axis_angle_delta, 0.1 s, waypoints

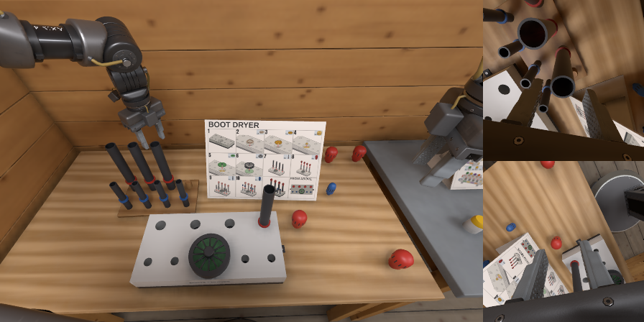R 410 -269 425, 1 0 -100, -99 14 -1, 40. L 588 357 263, 0 0 -100, 87 -49 0, 50. Base. Camera 130 11 696, 68 10 -73, 14 -99 0

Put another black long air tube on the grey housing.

right position: 0.0 0.0 -0.1; rotation: -0.46 0.88 -0.13 0.5
left position: -0.1 0.0 -0.3; rotation: -0.99 -0.16 0.01 0.2
base: 0.0 0.0 0.0
